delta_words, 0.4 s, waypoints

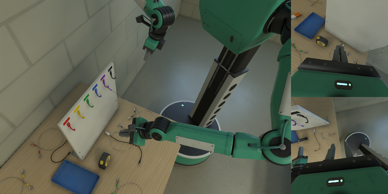R 45 591 676, -20 98 8, 42 1 91, 30. L -58 782 375, -73 66 20, 10 -19 98, 3. Base. Camera 1778, 5 80 60, 100 -6 0

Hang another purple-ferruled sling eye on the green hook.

R away 1 tipaway 0 L left 17 up 56 away 1 tipnear 16 cw 15 tipleft 22 close 3 B500500500
